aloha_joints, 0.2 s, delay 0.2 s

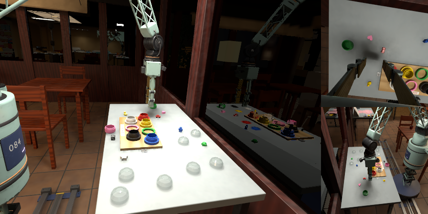R joints -30 45 106 0 30 31, 677 378 79, -1 -1 -100, 0 -100 1, 68. Torso joints 220. Base. Camera 487 -642 385, 23 92 -31, 97 -22 7
[-0.531, 0.778, 1.857, -0.009, 0.524, 0.540, 0.38, 0.220, 0.000, 0.000, 0.000]

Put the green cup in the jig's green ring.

[-0.599, 0.857, 1.669, 0.012, 0.614, 0.591, 0.38, 0.220, 0.000, 0.000, 0.000]
